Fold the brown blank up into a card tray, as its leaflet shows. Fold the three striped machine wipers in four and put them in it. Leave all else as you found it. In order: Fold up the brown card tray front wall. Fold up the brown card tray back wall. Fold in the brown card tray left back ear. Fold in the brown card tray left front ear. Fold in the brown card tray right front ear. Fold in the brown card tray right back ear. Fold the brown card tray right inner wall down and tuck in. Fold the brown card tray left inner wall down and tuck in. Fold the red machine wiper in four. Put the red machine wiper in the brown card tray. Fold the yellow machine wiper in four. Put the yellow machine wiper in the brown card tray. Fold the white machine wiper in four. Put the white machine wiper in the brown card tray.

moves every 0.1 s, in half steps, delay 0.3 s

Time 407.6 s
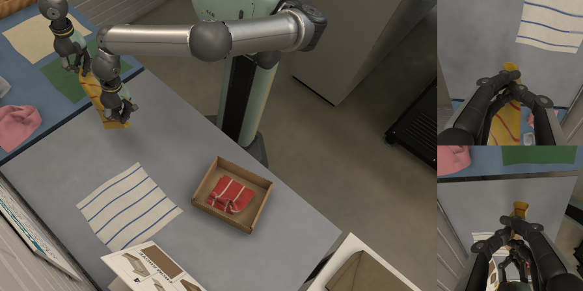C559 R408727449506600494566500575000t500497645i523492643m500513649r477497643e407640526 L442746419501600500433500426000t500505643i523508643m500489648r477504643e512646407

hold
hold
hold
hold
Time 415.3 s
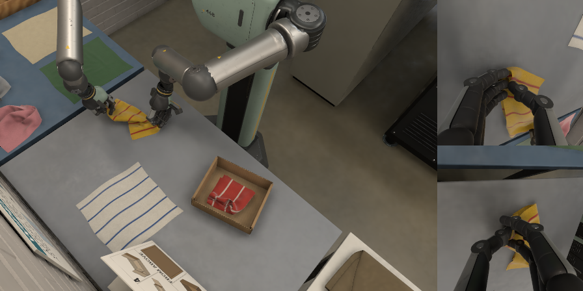C559 R417788456522595524563468570000t500498645i523492643m500513649r477497643e406675497 L466792446475593472438463431000t500505643i523489647m500489648r477490646e508686409

hold
hold
hold
hold
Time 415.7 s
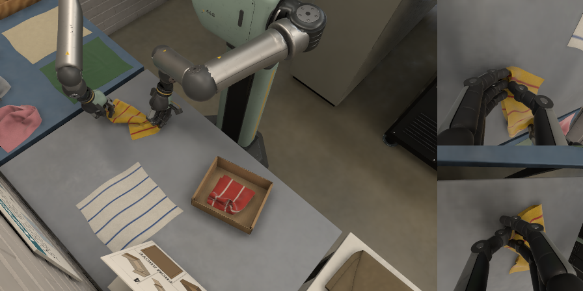C559 R416792455523594526563466570000t500498645i523492643m500513649r477497643e407677494 L466792446475593472438463431000t500505643i523489647m500489648r477490646e508686409

hold
R502498499
hold
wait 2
Lt500511503i500499500m500499498r500498501
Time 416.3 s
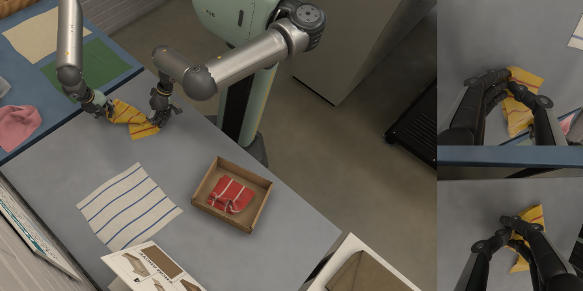C559 R416792454523594525563466570000t500498645i523492643m500513649r477497643e407677494 L466792446475593472438463431000t500505643i523489647m500489648r477490646e508686409

Lt500517503i500496500m500495497r500494501
Lt500521503i500493500m500491497r500490501
Lt500512501i500494500m500492499r500493500
Lt500504500m500496501
Lt500499500
Lt500498500
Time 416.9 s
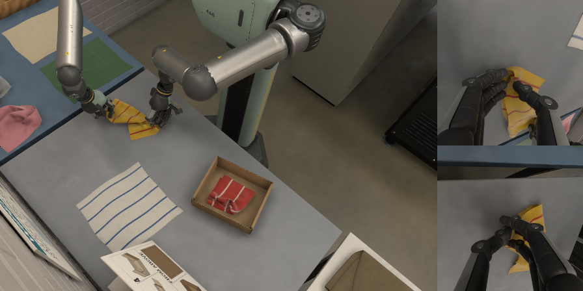C559 R416792454523594525563466570000t500498645i523492643m500513649r477497643e407677494 L466792446475593472438463431013t500517645i523486647m500486646r477485647e508686409

hold
Lr500501500
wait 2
L508494507508500494500
L513488513516500488500
L512482509516500485500
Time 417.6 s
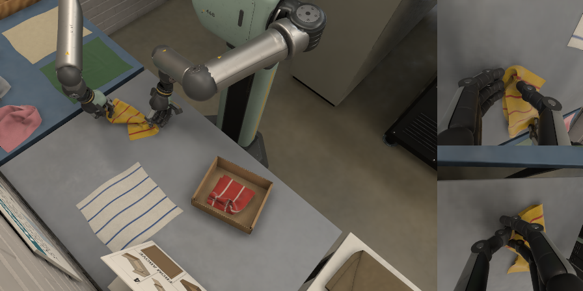C559 R416792454523594525563466570000t500498645i523492643m500513649r477497643e407677494 L466792446475593472438463431021t500520645i523482647m500482647r477482647e508686409

L508474504516500485500
L504464502516500485500
L503458500514500486500
L500464497511502489500
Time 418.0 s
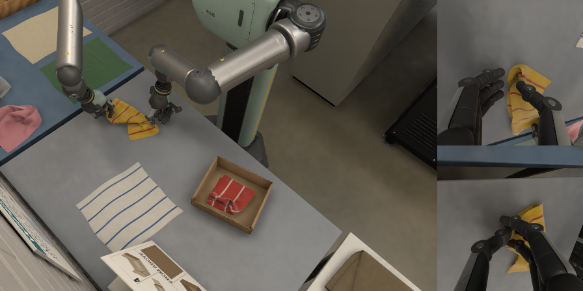C559 R416792454523594525563466570000t500498645i523492643m500513649r477497643e407677494 L467789447483597482436475428021t500520645i523482647m500482647r477482647e510685405

L498472494511504491500
L496478488508506494500
L492480481505508493500
L486482473505510493500
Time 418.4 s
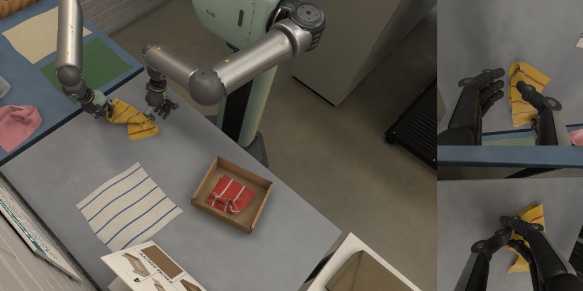C559 R416792454523594525563466570000t500498645i523492643m500513649r477497643e407677494 L467782447492599492433489427021t500520645i523482647m500482647r477482647e512680401

L482486468505510496500
L480490462505508496500
L480492462505506496500
L480494462503506498500
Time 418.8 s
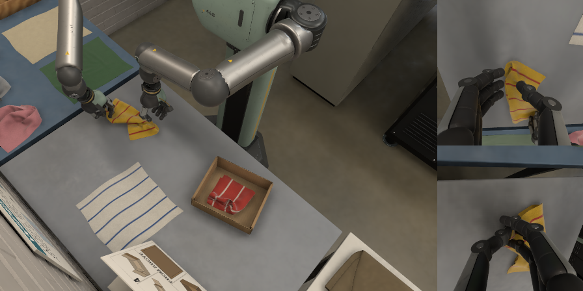C559 R416792454523594525563466570000t500498645i523492643m500513649r477497643e407677494 L465778443497600497428495431021t500520645i523482647m500482647r477482647e514677398

L481496466503506498500
L491496479502504499500
hold
L503498500
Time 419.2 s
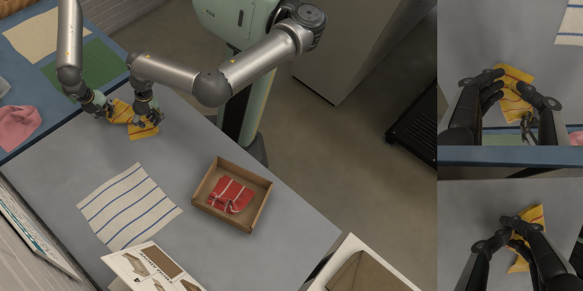C559 R416792454523594525563466570000t500498645i523492643m500513649r477497643e407677494 L460777434499600500424499434021t500520645i523482647m500482647r477482647e516676397

hold
L501500502500502500500
L489510506500508500500
L476520509500514500500
L472530509500520500500
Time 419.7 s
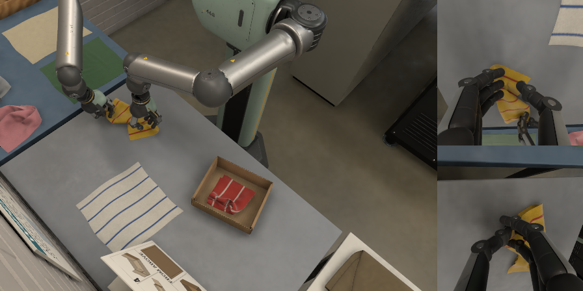C559 R416792454523594525563466570000t500498645i523492643m500513649r477497643e407677494 L459777433499600500424500435021t500520645i523482647m500482647r477482647e516675396

L472536509500522500500
L476540509500520500500
L482540506498518501500
L489540506498514501500
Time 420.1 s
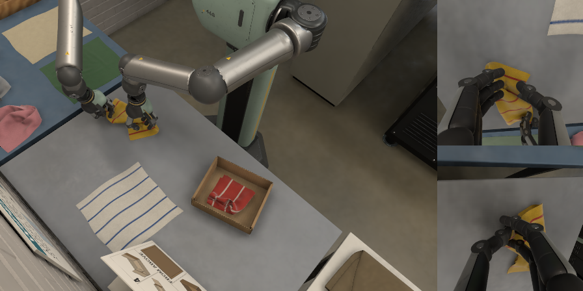C559 R416792454523594525563466570000t500498645i523492643m500513649r477497643e407677494 L454781434500600500418500443021t500520645i523482647m500482647r477482647e512677401

L494534505500508500500
L498520501
hold
hold
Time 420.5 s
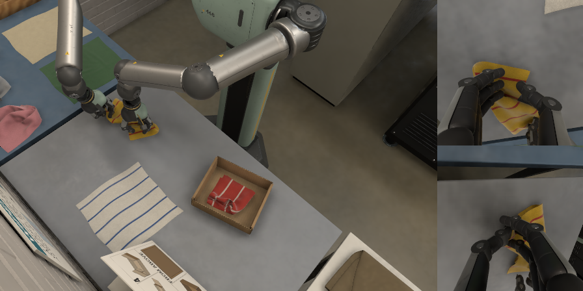C559 R416792454523594525563466570000t500498645i523492643m500513649r477497643e407677494 L449790436500600500411500455021t500520645i523482647m500482647r477482647e508682408

hold
L503500500
L503502500
hold
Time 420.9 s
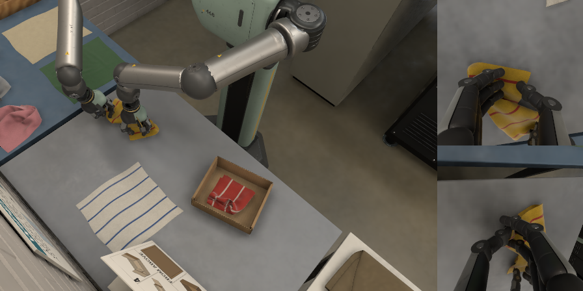C559 R416792454523594525563466570000t500498645i523492643m500513649r477497643e407677494 L449793436501600500410501456021t500520645i523482647m500482647r477482647e507684409

L503502500
L504502502
L504502502
L503502500
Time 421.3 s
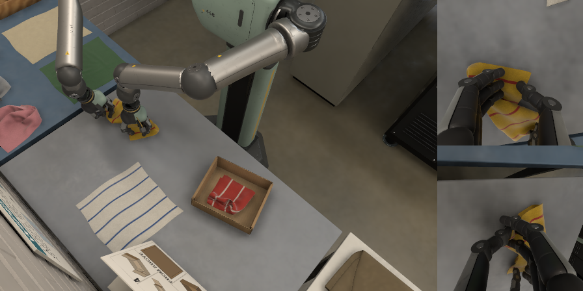C559 R416792454523594525563466570000t500498645i523492643m500513649r477497643e407677494 L449793436501600500410501456021t500520645i523482647m500482647r477482647e507684409

L503502500
L503502500
Lr500499500
hold
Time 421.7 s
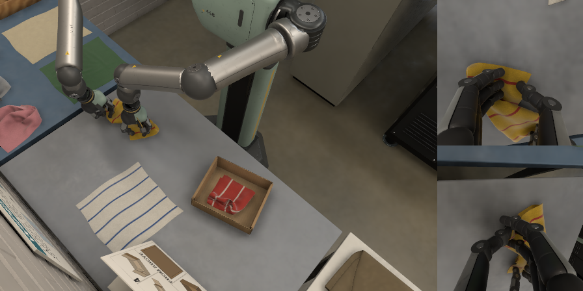C559 R416792454523594525563466570000t500498645i523492643m500513649r477497643e407677494 L449794436501600500410500456021t500520645i523482647m500482647r477482647e507685409

hold
L505500496498498501500
L505500491498494501500
L506502485500490500500
L508502481500488500500
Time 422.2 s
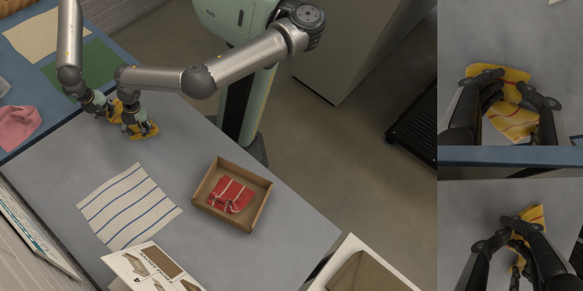C559 R416792454523594525563466570000t500498645i523492643m500513649r477497643e407677494 L449794436500600500410500456020t500520645i523482647m500482647r477482646e507685409

L510500480498488501500
L510502480498486501500
L510502480500486500500
L510500480500486500500
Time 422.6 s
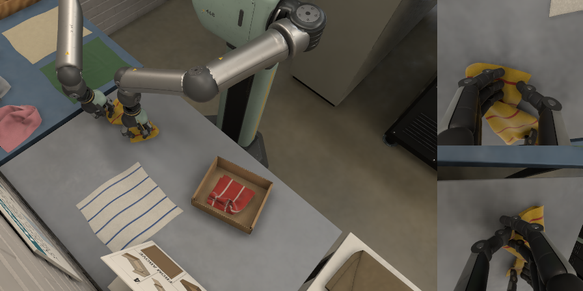C559 R416792454523594525563466570000t500498645i523492643m500513649r477497643e407677494 L450794433500600500414500449020t500520645i523482647m500482647r477482646e508686408

L510502480500486500500r500498501
L511502481498484501500
L512500480498484501500
L512502483500486500500t500500499
